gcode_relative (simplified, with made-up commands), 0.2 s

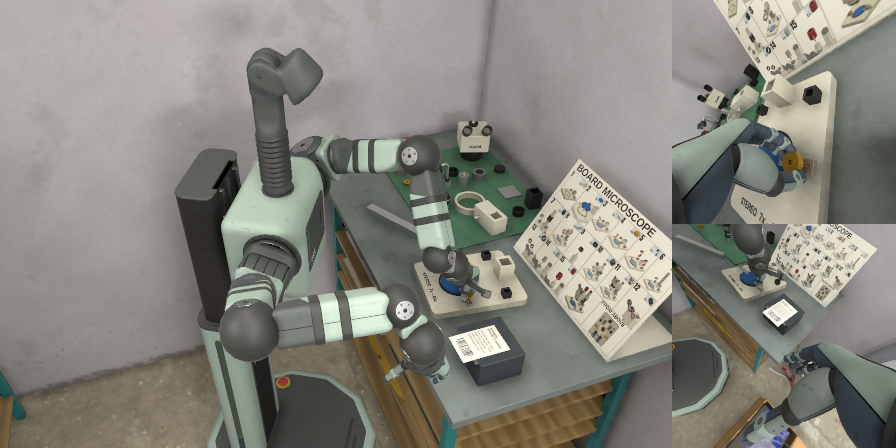R 378 -307 253, -48 5 -88, 71 60 -35, 81, tips 13 -10 103, 18 89 104, 3 90 105, -11 90 102. L 477 119 44, 0 1 -100, -31 -95 -1, 21, tips 13 -22 105, 20 -55 106, 6 -55 106, -8 -34 56. Base. Camera 432 -1028 1209, -19 75 -64, 98 21 -4

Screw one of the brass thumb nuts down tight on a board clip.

T2 G91 G1 X0.4 Y0.2 Z0.5 A0.2 B0.2 C-0.9 S4.9
T2 M100 (thumb) 0.1 1.1 -1.0
T2 M100 (index) 0.3 3.8 -0.6
T2 M100 (middle) 0.0 -1.4 -0.7
